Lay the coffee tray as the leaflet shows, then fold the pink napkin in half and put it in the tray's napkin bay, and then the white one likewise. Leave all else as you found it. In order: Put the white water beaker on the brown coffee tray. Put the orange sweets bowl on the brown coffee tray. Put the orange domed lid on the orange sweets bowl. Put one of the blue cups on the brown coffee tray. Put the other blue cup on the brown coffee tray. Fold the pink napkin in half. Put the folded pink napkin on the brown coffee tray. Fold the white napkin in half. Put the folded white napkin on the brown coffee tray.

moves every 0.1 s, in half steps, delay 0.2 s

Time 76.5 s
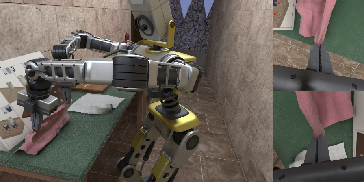C523 R428599440500600500402500520002e424540512 L418599387477597505595524481002e497538357

R566564490 L564564486495498478500
R558554492 L556554486495498480500
R548542494 L548542488495500484500
R544532494 L544532490498500490500
R542526494 L542524490
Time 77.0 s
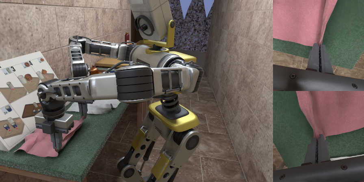C523 R445617436500600500402500520002e423547502 L435617384497600501598503480002e500544352

R540520495 L538518489
R534514497 L532514491
R522508499 L520508493
L510504496
hold
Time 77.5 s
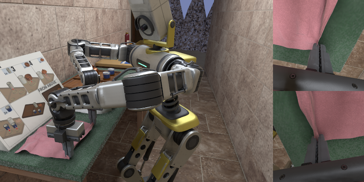C523 R454622435500600500402500520002e424549498 L444622382499600501598501480002e505545348

L502500496498500498500
hold
R502502502500500498512 L502500498498500498512
hold
R502500500500500500500
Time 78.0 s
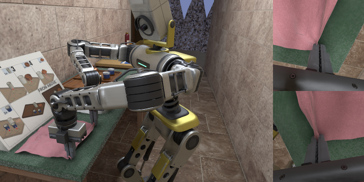C523 R455622435500600500402500520002e424549497 L445623382500600501598500480005e505545348

L500500500500500500500
R504500498 L502500500
R512500498 L512500498e510490496
R524500497 L524498495
R532498495 L532496495
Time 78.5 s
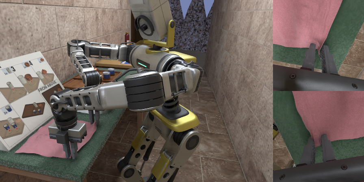C523 R456623435501600500402500520014e424549496 L446623381500600500598500480014e506545348

R532496493 L532496495
R520486495 L520486495
R506478500 L506478498
R500484500 L500484502
R500494500
